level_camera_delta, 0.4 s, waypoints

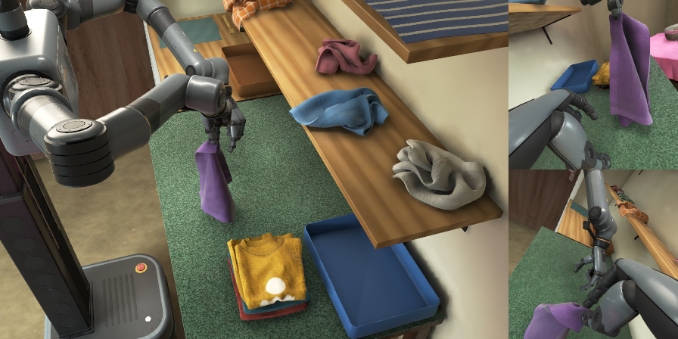R -115 760 954, -1 100 0, 14 0 99, 1, tips 16 27 123, 23 45 123, 6 45 64, -14 43 57. L -104 911 1106, -18 95 -25, -72 5 70, 37, tips 17 -9 123, 27 -82 125, 6 -44 75, -13 -40 67. Base. Camera 1070, -1 68 73, 100 2 0

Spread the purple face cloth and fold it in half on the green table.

R500500500500500500499t502512497i499493497m500500500r500499501 L547542467486493508501t500500500i500500500m500500500r500500500 B500500500
